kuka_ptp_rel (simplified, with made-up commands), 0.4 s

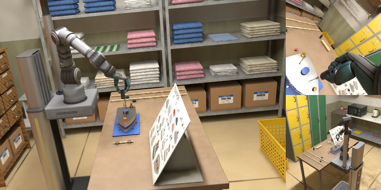R joints 103 13 56 108 29 51 -79, 382 -248 221, 0 0 -100, 97 25 0, 14, tips 13 24 104, 20 51 106, 5 51 105. Torso joints 577. Base. Camera 519 -1642 728, -2 93 -36, 100 -1 -9

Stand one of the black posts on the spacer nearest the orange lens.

PTP_REL {A1 -0.34, A2 1.05, A3 -0.26, A4 1.62, A5 -0.08, A6 -2.15, A7 -1.04}
GRIP(0.0)
